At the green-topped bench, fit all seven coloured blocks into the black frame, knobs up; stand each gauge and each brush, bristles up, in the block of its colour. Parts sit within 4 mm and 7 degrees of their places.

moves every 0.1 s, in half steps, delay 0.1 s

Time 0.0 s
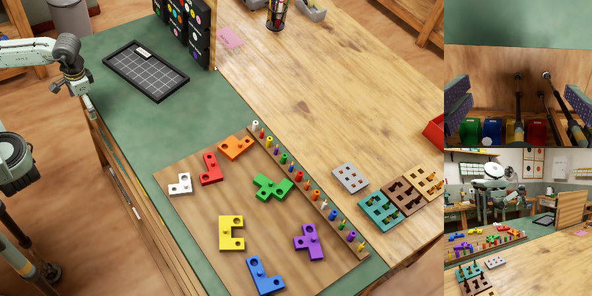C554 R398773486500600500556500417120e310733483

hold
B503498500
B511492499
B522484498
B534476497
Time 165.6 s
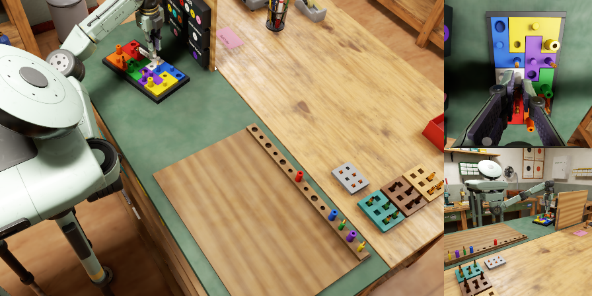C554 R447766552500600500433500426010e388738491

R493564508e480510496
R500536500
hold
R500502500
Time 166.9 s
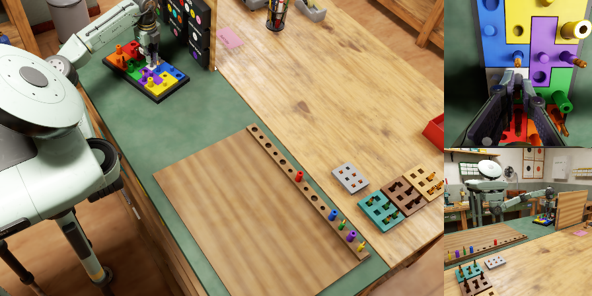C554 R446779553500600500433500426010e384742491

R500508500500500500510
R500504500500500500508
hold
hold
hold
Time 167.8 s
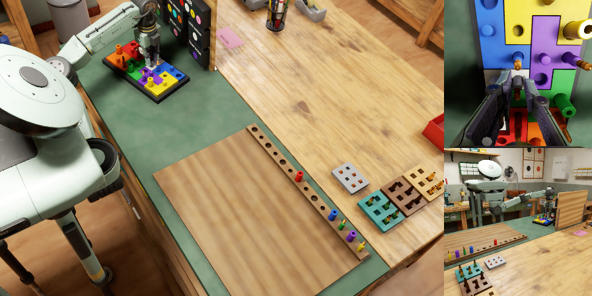C554 R446780553500600500433500426018e385742491

R513436487e518462495
R528444473e516468495
R555460448e518474497
R580472423499498502500e521476499
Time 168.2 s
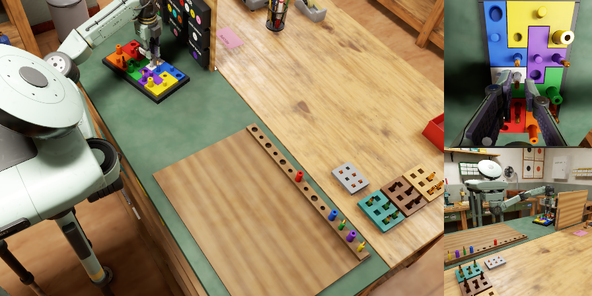C554 R450767549500600501433501426018e388735490

R595482409e525480502
R601486402498498499503e532480504
R599490402e538480506
R602492401498498499505e548480507
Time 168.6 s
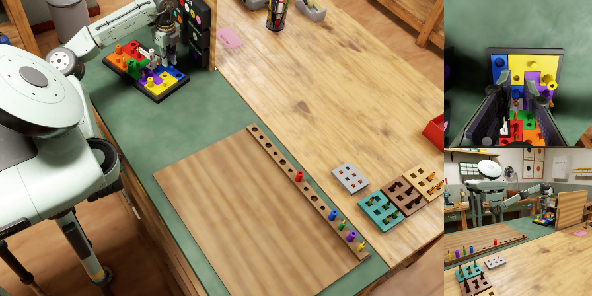C554 R469764530500600500434500425020e394730490

R601490402e555476505
R599492404498498499500e561476505
R599492402e568476503
R601492402501498498503e578486506
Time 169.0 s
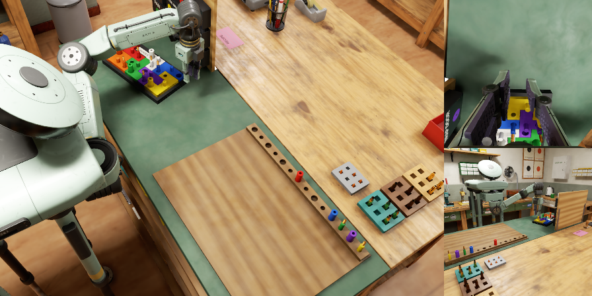C554 R492762507499600500435500424024e407725491

R599492404501498498500
R601490402499498497500e597508512
R601490402498498499500e605508507
R598492406498498499504e606496492
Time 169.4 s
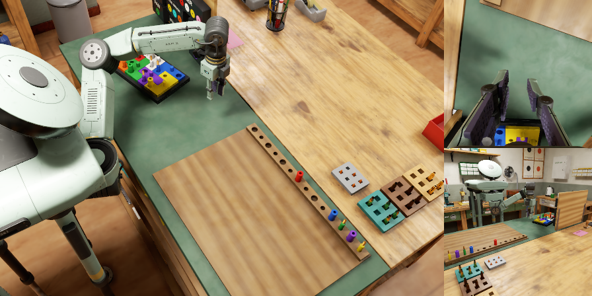C554 R513760488500600500436500423027e427725493

R599492402e604484477
R601490402501498498500e613502476
R600490404501498498500e617510471
R600492404e614504459
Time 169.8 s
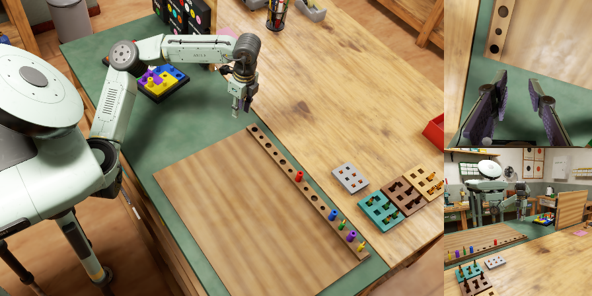C554 R531758470500600500437500422031e451725487

R596492405500498500500e606492444
R599490402e606492431
R601490402499498497500e605496423
R600492404499498497500e599500414
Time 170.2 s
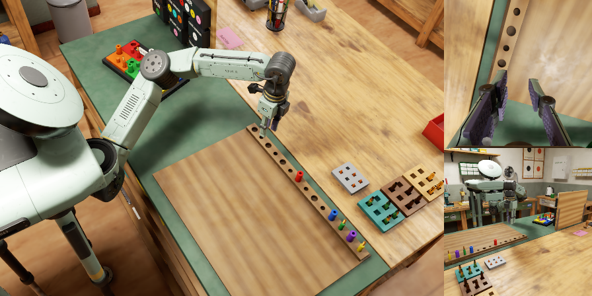C554 R552756450499600500438499422031e473723474

R599492404501498498500e597504401
R599494404501498498500e595508388
R594498411e584514382
R583504424501498496500e572518382
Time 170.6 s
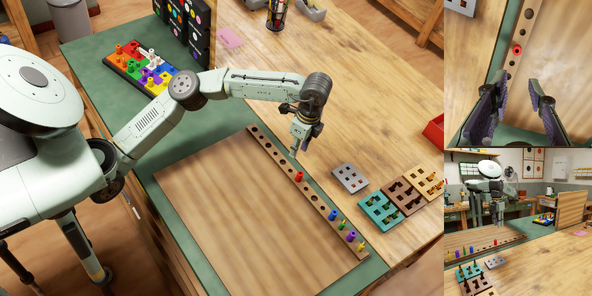C554 R572755430499600499439499421031e493725451

R560514444e550518411
R535522469e527514456
R515518492
R506508500
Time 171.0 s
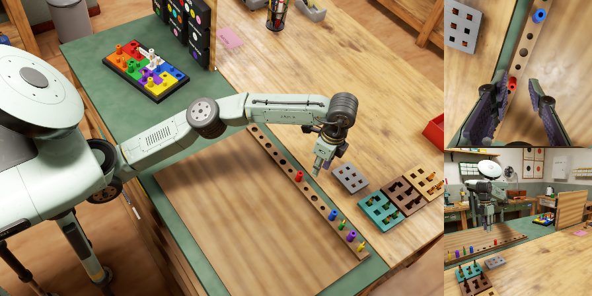C554 R583758419500600500440500420031e500728438

hold
hold
hold
B499505500
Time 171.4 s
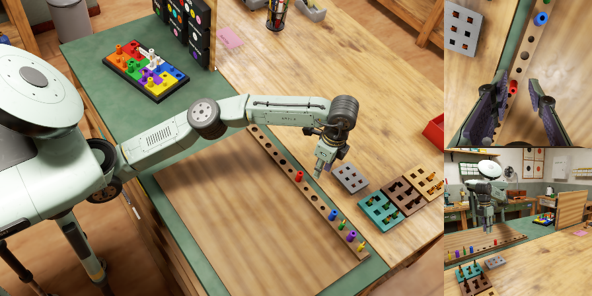C554 R583758419500600500440500420031e500728439

B498514500
B497524500
B496529500
B496529500
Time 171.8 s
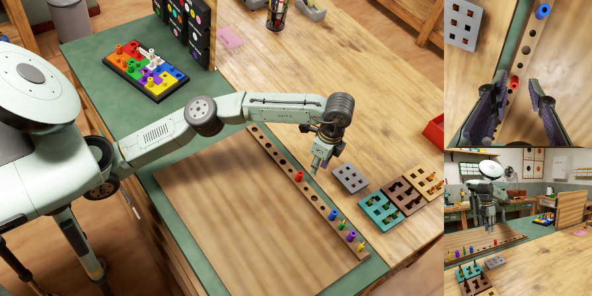C554 R578758426500600500440500420031e495728445

B497522500
B498512500
hold
hold
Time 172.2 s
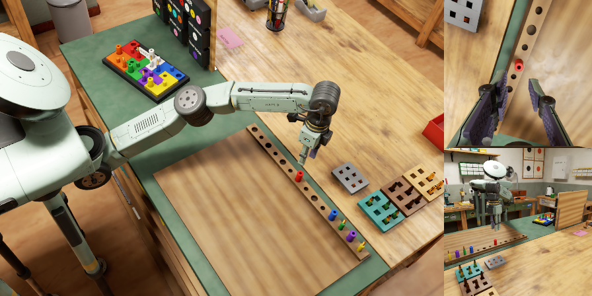C554 R573758431501600500440500420031e491728450

hold
hold
hold
hold
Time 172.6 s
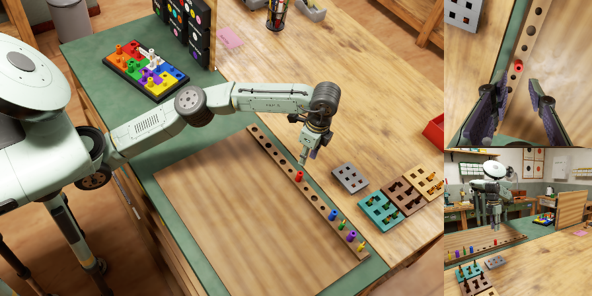C554 R574758430500600500440500420031e491728450

R500532500
R499564497
R500576500
R500560500
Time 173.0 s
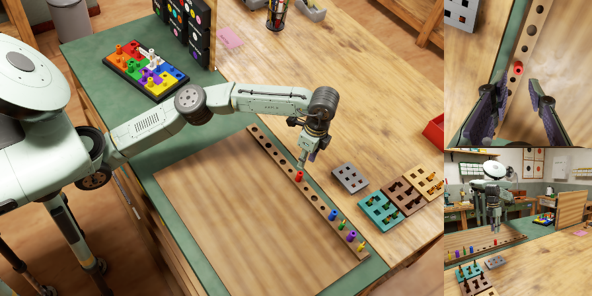C554 R574766430500600500440500420031e491732456

R498532499
hold
hold
hold
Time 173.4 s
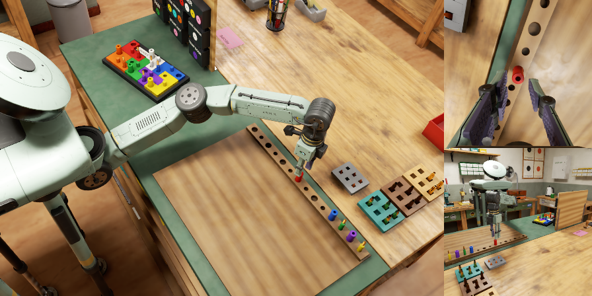C554 R573772430500600500440500420031e490734458

hold
R500518500499500502500e499502502
R502534501
R502538501
R500528500500500500480
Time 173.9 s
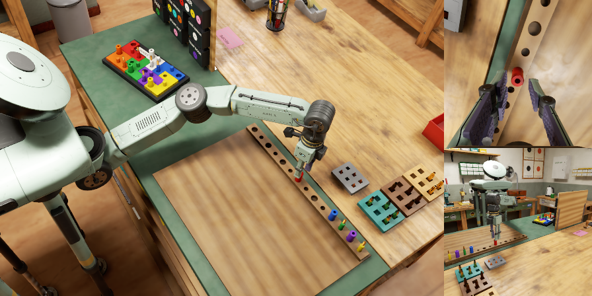C554 R574778430499600500440500420031e491736459

hold
R500504500
hold
hold
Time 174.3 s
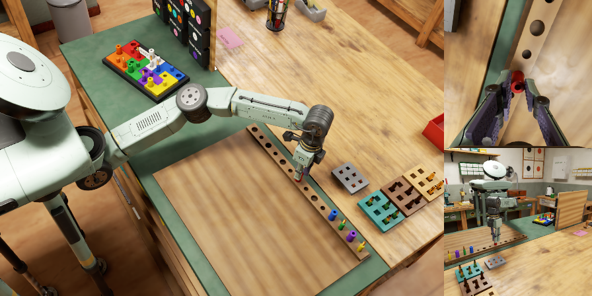C554 R574779430500600500440500420018e491737460

hold
R500496500500500500492
R500472500
R497448503
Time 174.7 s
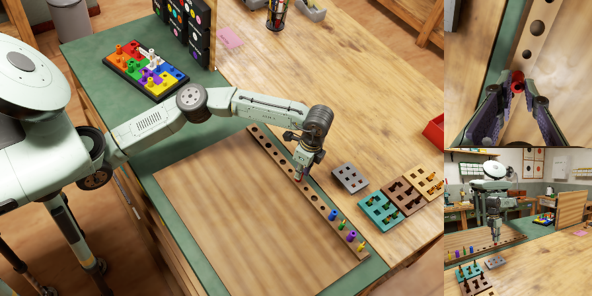C554 R574779430499600500440500420018e491736459

R479442520
R455454547e459468550
R429468578e433468590
R408480594499502502500e415474607
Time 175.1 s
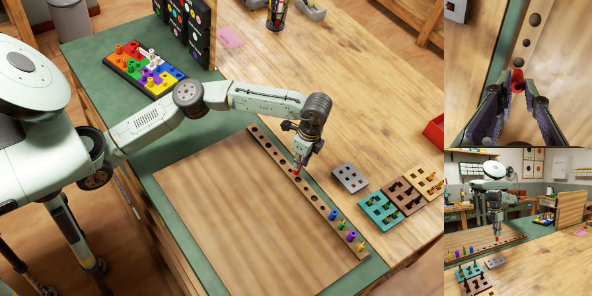C554 R568768436500600500440500420018e483730468

R399488604e402484609
R398494606499502502500e396490599
R399496604e394494586
R398496606499502502500e391496576
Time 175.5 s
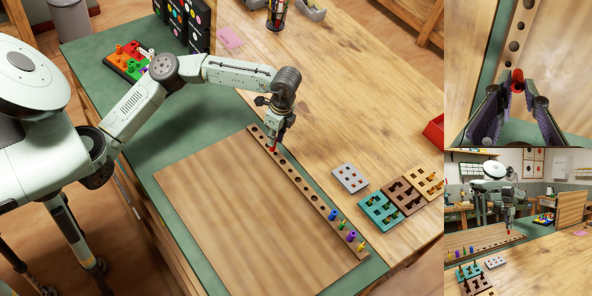C554 R547766457501600500439501421018e462727489

R399494604e393502564
R401494605499502502500e394506556
R399496604e392508547
R398496608499502502500e392510541
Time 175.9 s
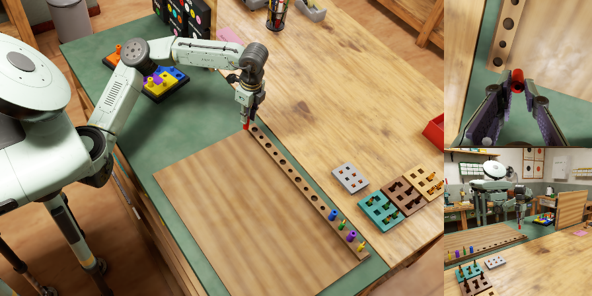C554 R524765481501600500438501422018e438728501

R401496605e398512530
R398496606499502502500e398514524
R399496604e404518517
R398494606501502503500e408520512
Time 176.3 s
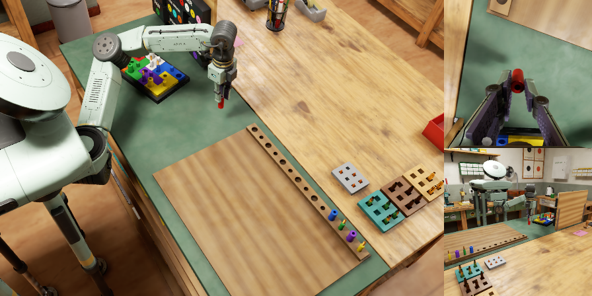C554 R506764500501600500437500423018e417731507

R401494605501502503500e417516504
R402494603e420514499
R402496603e427516497
R402496603500502500500e430500488
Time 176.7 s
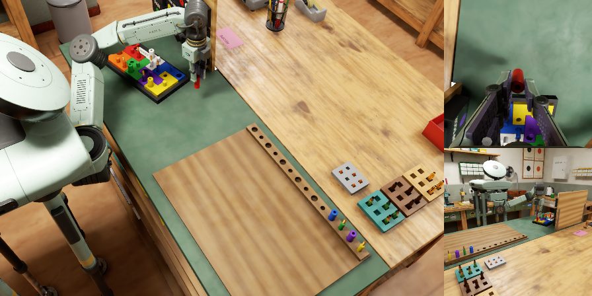C554 R485763522500600500436500423018e400735507

R398496606e435488481
R399494604502502501500e449490483
R402494603e463504492
R401496605501502503500e476506496
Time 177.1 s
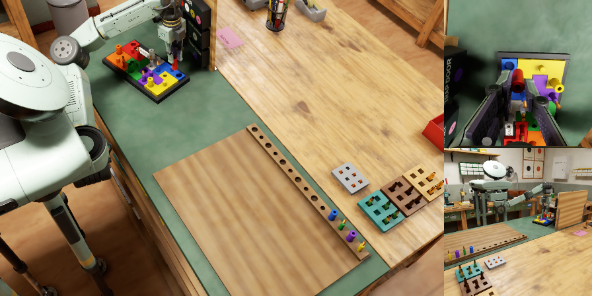C554 R461761546500600499435500424018e389734504

R400496606e486504498
R401496605502502501500e494502498
R401500605e504502501
R404508601502502501500e515504507
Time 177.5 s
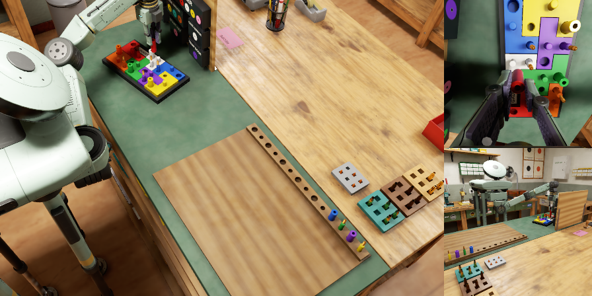C554 R443761565500600499434499425018e387735504

R413528592e517512512
R432548575e513522513
R454558550
R482552524
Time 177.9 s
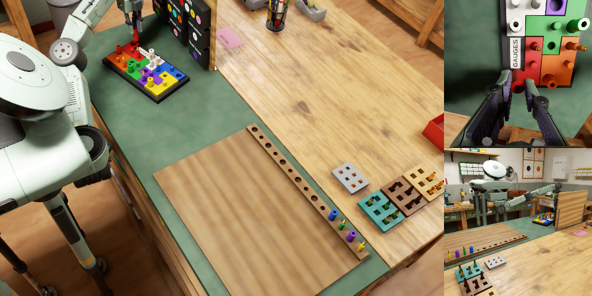C554 R426767582500600499434499425018e390739506

R498534506
hold
R502500501
hold
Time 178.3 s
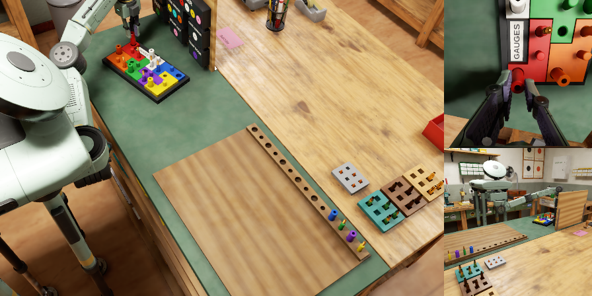C554 R425773583500600500434500425018e388741506

hold
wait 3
R501500498
hold
hold
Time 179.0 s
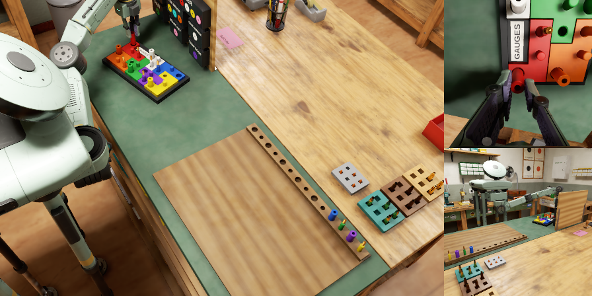C554 R425773583500600500434500425018e388741506

hold
R500502500
R500506500
R500514500
R500518500
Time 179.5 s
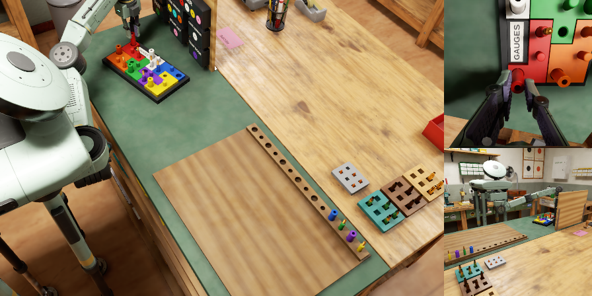C554 R425775583500600500434500425018e387742507

R500518500
R499516502
R500512500
R500508500500500500510
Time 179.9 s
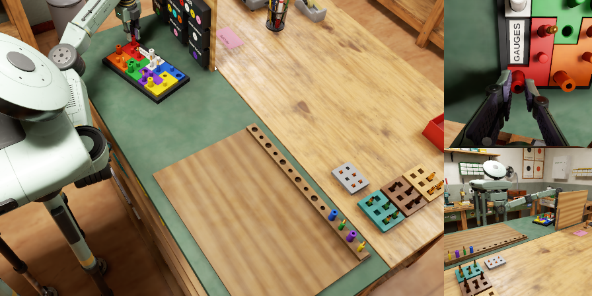C554 R425778583500600500434500425018e386744507

R500504500500500500507
hold
hold
R500496500
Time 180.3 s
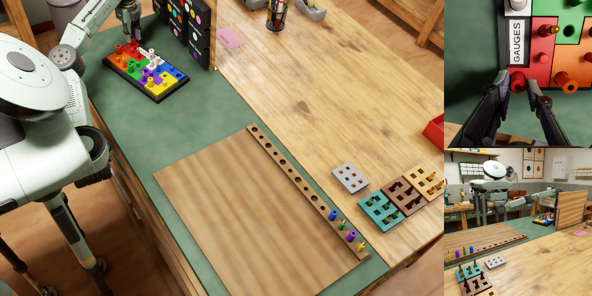C554 R425778583500600500434500425025e386745507

R502474501
R506452496
R524446476e509468492
R547456452e495472490
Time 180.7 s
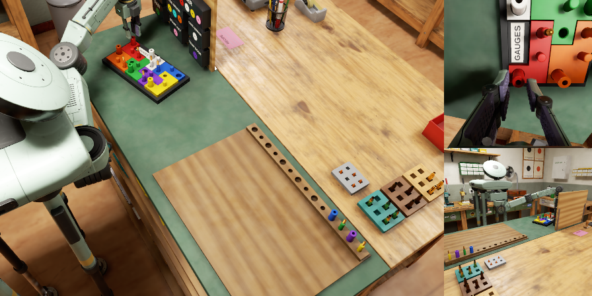C554 R428770580500600500434500425025e388740506

R572470429500498500500e485482489
R589478413e486490491
R601484402500498500500e497492497
R602488401498496499500e505490497
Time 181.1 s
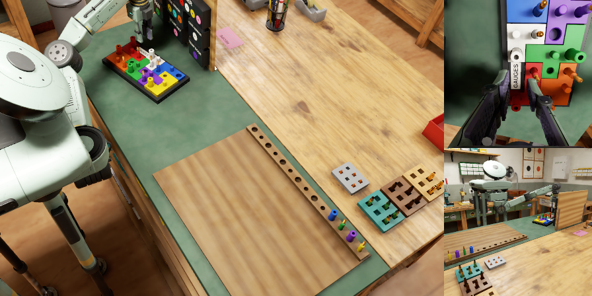C554 R444765565499600501434500425025e386737504

R599492402e515490501
R601492402498498499500e526488504
R601490402498498499500e536488505
R601490402e542486505
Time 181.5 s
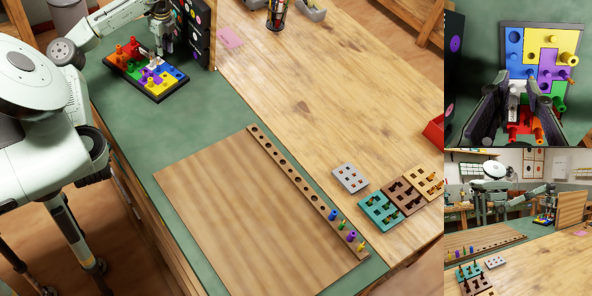C554 R467763542499600500436500423025e390735505

R599492404499496497500e551484506
R599490402e558480504
R602490401498498499500e566480503
R602490401498498499500e576478499
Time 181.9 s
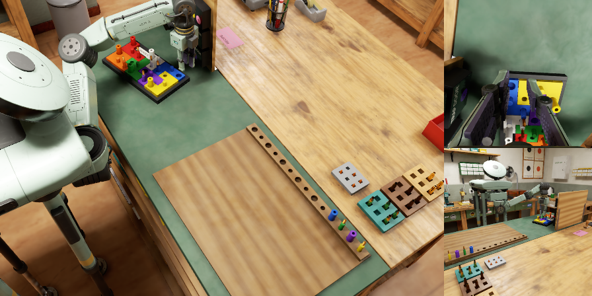C554 R485762525500600500437500422025e402731505

R599492404e579480496
R599492404498498499500e585480492
R601490402501496498500e590478487
R601490402e594480482
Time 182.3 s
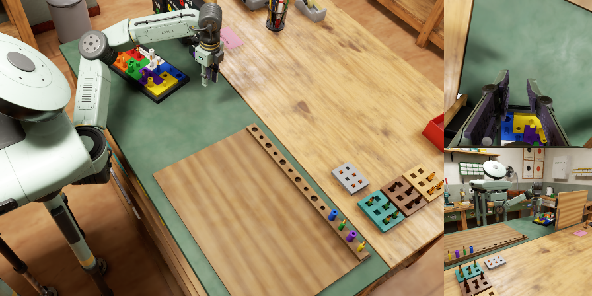C554 R506760504499600500439500421025e420726504

R598490406e596484476
R598492406498498499500e598486469
R599492404e604496464
R597490403501496498500e611512462
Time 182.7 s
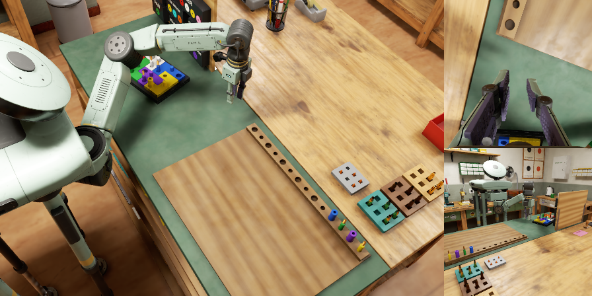C554 R526758485499600500440499420025e441723498

R599490402e612512452
R601492402501498498500e608504438
R598492406499498497500e604496426
R599490402499498497500e602500413
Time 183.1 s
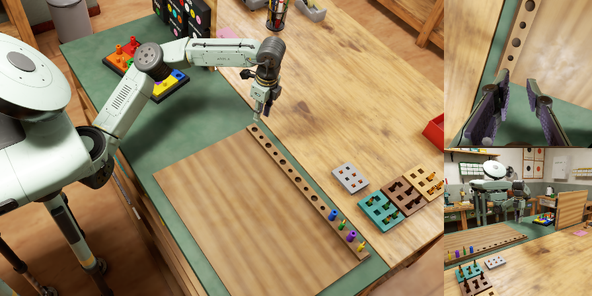C554 R549756462499600500442499419025e464724485

R599492404501496498500e600502400
R599494404e598508385
R594498411501498498500e588512377
R579504425501498498500
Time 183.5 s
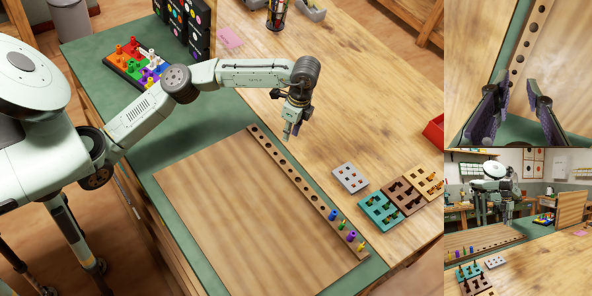C554 R567755445499600500443499418025e485726461

R555514448
R532524473
R515518492
hold
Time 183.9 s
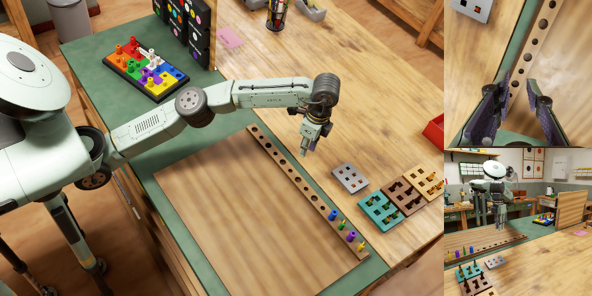C554 R575758437499600500444500417025e492730449

hold
hold
B500498500
B500493499
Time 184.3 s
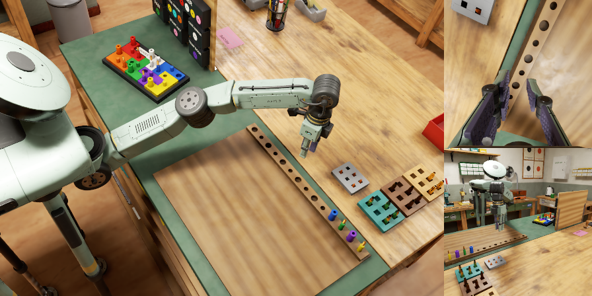C554 R575758437500600500444500417025e492730450

B500486498
B501479497
B501472496
B501467496
